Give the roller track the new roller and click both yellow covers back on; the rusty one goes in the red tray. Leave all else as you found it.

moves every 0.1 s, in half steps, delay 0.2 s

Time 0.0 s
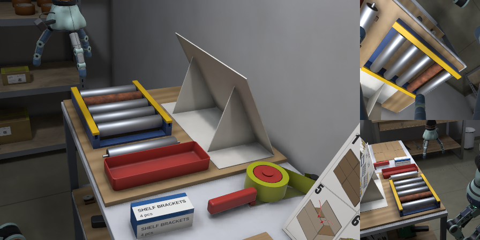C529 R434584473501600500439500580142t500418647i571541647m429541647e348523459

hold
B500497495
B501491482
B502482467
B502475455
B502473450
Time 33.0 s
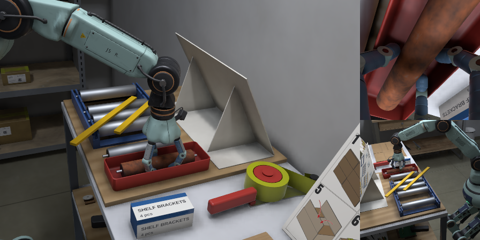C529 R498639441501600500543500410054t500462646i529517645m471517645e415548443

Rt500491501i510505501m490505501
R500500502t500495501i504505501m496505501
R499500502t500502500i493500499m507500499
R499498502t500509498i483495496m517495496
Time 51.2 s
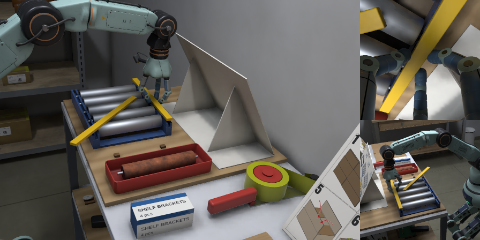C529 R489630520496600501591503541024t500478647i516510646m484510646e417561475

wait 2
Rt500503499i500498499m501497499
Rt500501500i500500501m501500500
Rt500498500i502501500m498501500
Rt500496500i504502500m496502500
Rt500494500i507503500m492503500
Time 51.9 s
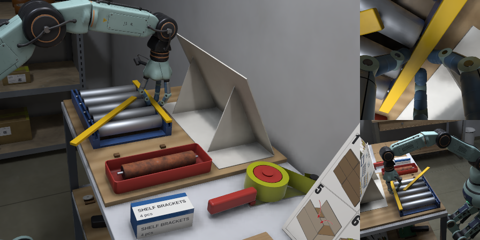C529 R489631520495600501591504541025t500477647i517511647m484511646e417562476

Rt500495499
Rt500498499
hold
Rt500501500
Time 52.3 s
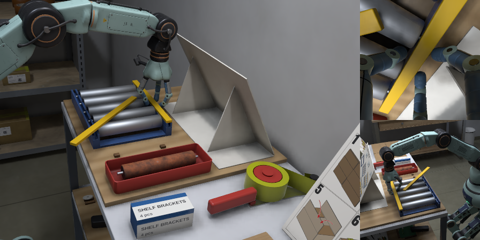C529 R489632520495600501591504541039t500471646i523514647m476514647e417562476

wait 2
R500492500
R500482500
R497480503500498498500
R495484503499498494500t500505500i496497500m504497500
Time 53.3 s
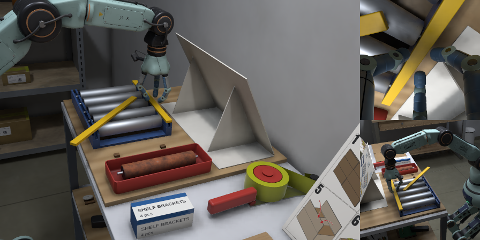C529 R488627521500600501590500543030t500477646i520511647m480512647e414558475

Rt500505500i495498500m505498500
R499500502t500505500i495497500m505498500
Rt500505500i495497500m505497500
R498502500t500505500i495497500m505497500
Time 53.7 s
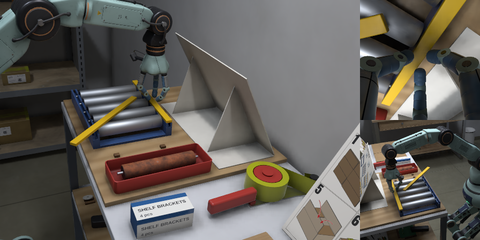C529 R488627522500600501590499543018t500483646i514509647m485509647e414558475

R498502500t500505500i495497500m505497500
Rt500505500i495497500m505497500
Rt500505500i495497500m505497500
R500502500t500505500i495497499m505497499
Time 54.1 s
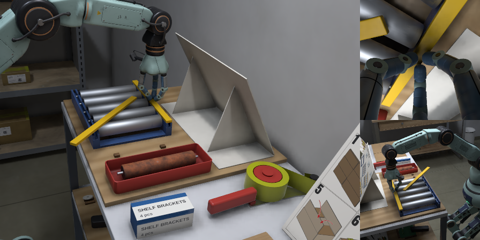C529 R487628522500600501590499543005t500490647i509505647m490506647e414558475

R500508500i498498499
R500514500t500504498i494496497m506496497
R500518500t500506496i491495495m509495495
R500522500t500511494i485491491m514492491
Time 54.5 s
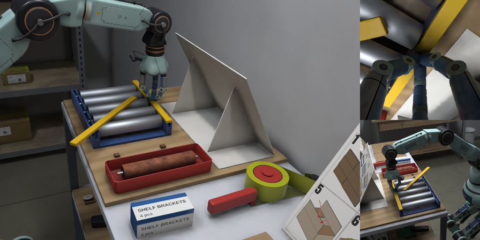C529 R487628522501600501590499543000t500493647i507504647m493504647e414558475

R500526500t500514492i482489488m518490488
R500530498t500513493
hold
R501528498
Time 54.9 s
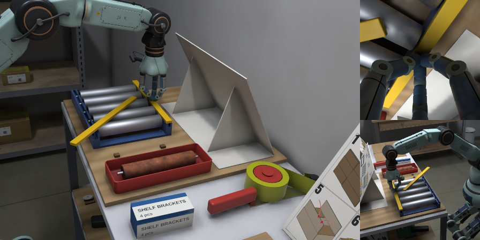C529 R487629522501600502590498543000t500494646i505504646m494504646e414558475

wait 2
R501506498
R499482496496498501500i483490489m516491489
R490464486498484500500t500503497i492495494m508495494
R478458477500466500500t500488500i508505499m492505499
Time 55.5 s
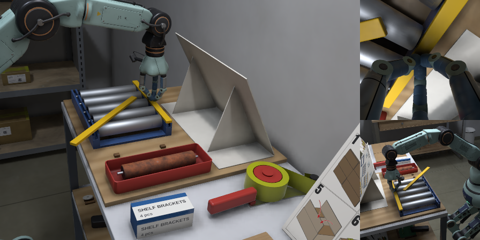C529 R488627522500600500590499543000t500494646i505503647m494503646e414558475

R472474470500446500500t500480500i520511500m481511500
R471492468500432500500t500478501i520512501m480512501
R471498466500424500500
R469500464500424500500
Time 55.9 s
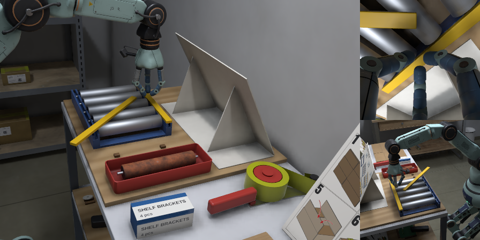C529 R483622517501600501573499569023t500479646i516509646m484509646e409551472

R467502465500424500500
R469502466498426500500
R470500468498426500500
R470500468500424500500
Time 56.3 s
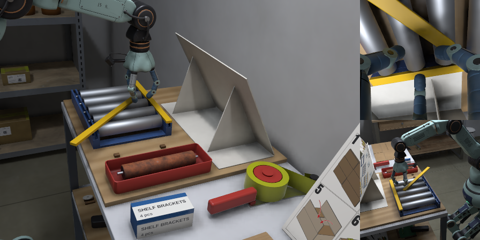C529 R475622508501600501516499599046t500469647i526515647m473515646e401542465

R471500466500424500500
R469500464500424500500
R469500466500426500500
R469502466498424500500
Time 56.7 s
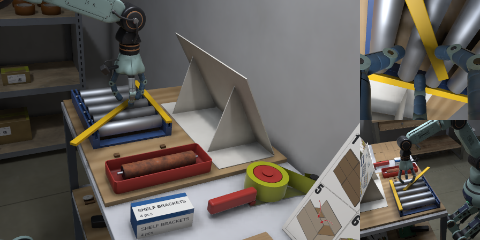C529 R469622502501600501466499594046t500469647i527515647m473515646e396537461

R469502466498426500500
R469502466500428500500
R470500468500442500500
R472500470500458500500
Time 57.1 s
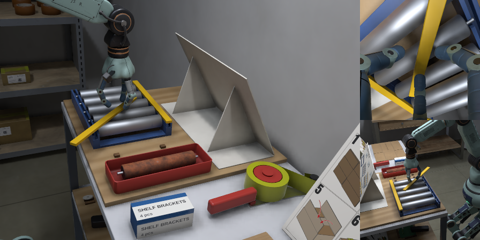C529 R461622493501600501417500555046t500469647i527515647m473515646e387532456

R483500482500478500500
hold
hold
hold
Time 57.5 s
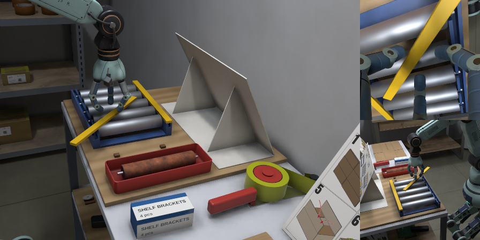C529 R457622489501600501407500538046t500469647i527515647m473515646e383530453

R500514502498500500500
R501526504
R501528504498500500500
R500522502
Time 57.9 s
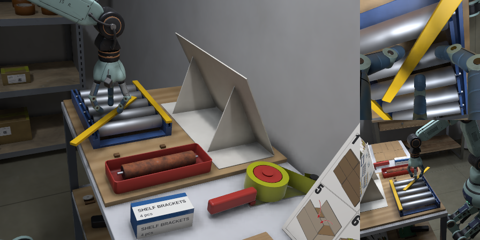C529 R457624489500600500407500538046t500469647i527515647m473515646e384530454

R498512500
hold
R500500500
Rt500506500i495497500m505497500
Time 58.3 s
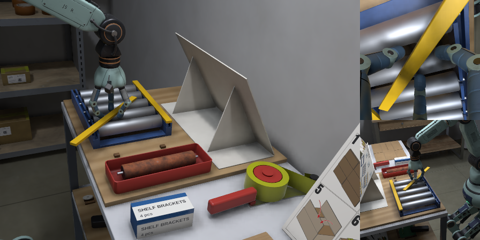C529 R457628490500600499407500538046t500469647i527515647m473515646e386531455

Rt500512500i490494500m510494500
Rt500512500i490494500m510494500
Rt500502499i498499499m502499499
Rt500503498i495497497m504497498
hold
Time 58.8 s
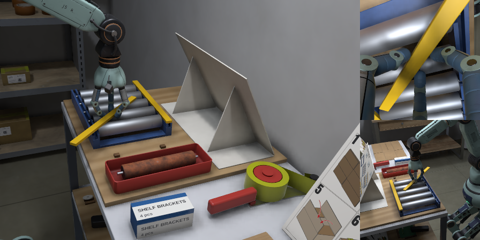C529 R458628490500600499407500538028t500478647i519511647m481512647e386531455

Rt500505499m505497499
hold
Ri497497499
hold
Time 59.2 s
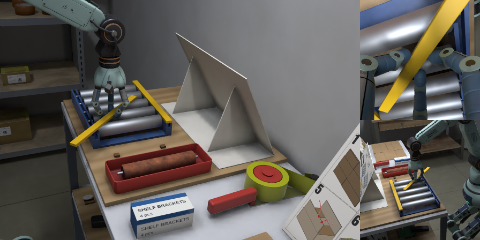C529 R458628490500600499407500538026t500478647i517511645m482511646e386531455

hold
R500488500
R500478500
R500476500
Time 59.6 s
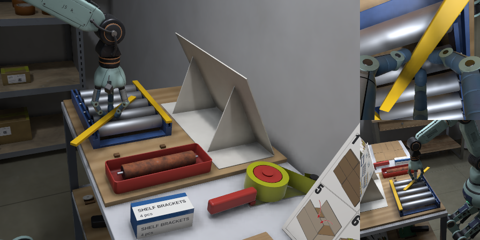C529 R457628490500600499407500538025t500478647i517511646m483511646e386531455

R500478500
R502486500m501497498
hold
R500500500
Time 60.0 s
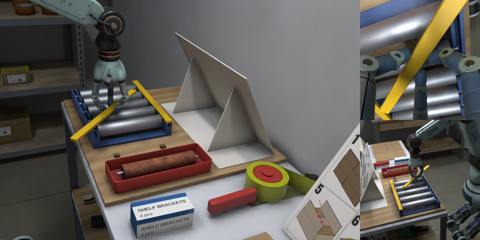C529 R458623490500600499407501538025t500478647i517511646m483511646e384530454

hold
R496500501
R482500511498492500500
R466500523498480500500
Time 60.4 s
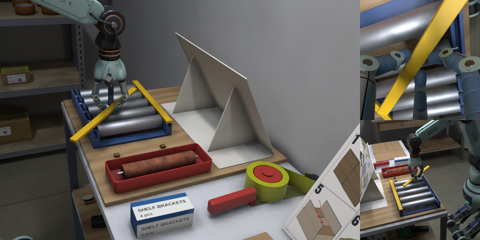C529 R457623490500600499407500538025t500478647i517511646m483511645e384530454

R456500529498466499500
R447502534498452499500
R445502534496446499500
R447502534495446497500
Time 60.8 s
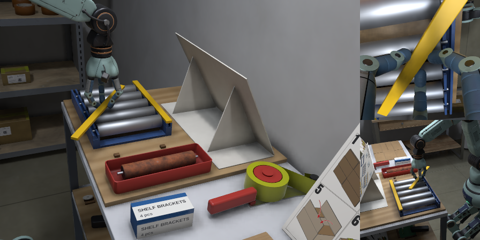C529 R448623496501600497401502514025t500478647i517511646m483511645e380528453

R445502534497446497500
R445502534498450499500
R448506531498456499500
R457510527500466498500
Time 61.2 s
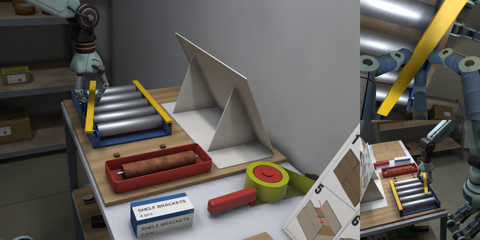C529 R436624504505600495404504473025t500478647i517511646m483511645e374527452

R471520517500480500500
R488528509
R497520503
hold
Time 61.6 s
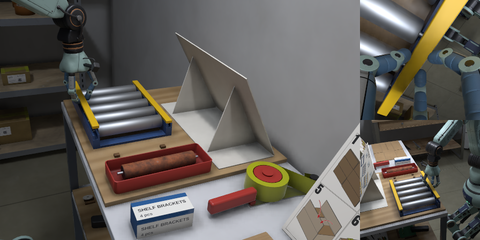C529 R430627508507600496410504457025t500478647i516511646m483511645e373526452

R500500498
hold
R500502500
R500506500500500498500
